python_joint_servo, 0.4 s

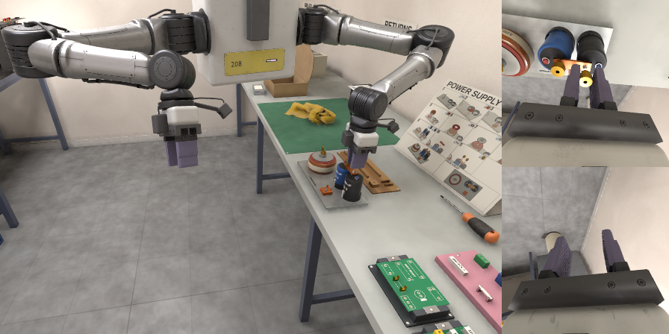R joints 94 68 -97 124 -113 78 -43, 485 -329 1110, 40 -8 -91, 90 24 37, 46. L joints 85 40 -107 114 -102 74 151, 446 159 977, 0 0 -100, 96 -27 0, 18. Torso joints 502. Base. Camera 1048 -411 1429, -79 33 -52, 38 92 0
right.servo_j([1.646, 1.180, -1.700, 2.171, -1.978, 1.361, -0.753])
right.gripper.move(0.046)
left.servo_j([1.490, 0.704, -1.859, 1.998, -1.775, 1.288, 2.627])
left.gripper.move(0.018)
torso.move(0.502)
base.move(0.000, 0.000, 0.000)

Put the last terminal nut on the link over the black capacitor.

left.servo_j([1.471, 0.699, -1.863, 1.981, -1.782, 1.279, 2.627])
left.gripper.move(0.010)
